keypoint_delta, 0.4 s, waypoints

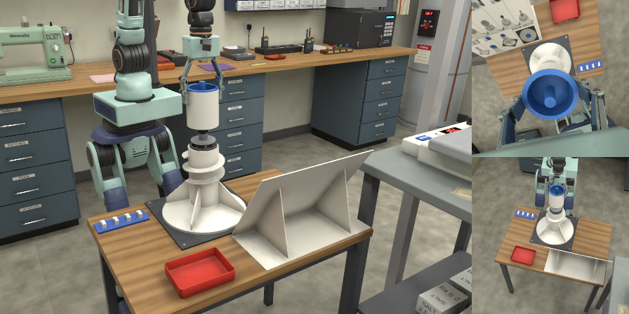R -98 334 1215, 0 100 -1, -85 0 -52, 99. Base. Camera 737, 1 40 92, 100 -1 0

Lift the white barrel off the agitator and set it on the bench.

R539478511489500494511500508 B500500500
